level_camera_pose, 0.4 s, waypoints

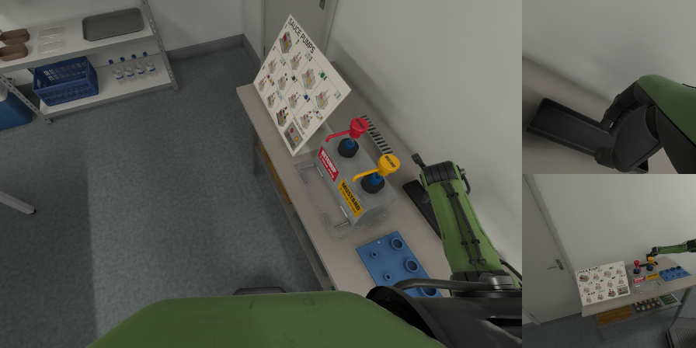R 537 721 327, 2 100 -2, 98 -2 19, 21, tips 15 29 124, 23 65 125, 6 65 125, -10 40 66. Base. Camera 815, 0 87 50, 100 0 0
R634680332502600498598498519021t500500500i500500500m500500500r500500500 B500500500

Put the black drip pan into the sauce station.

R639693328501600500596499528021
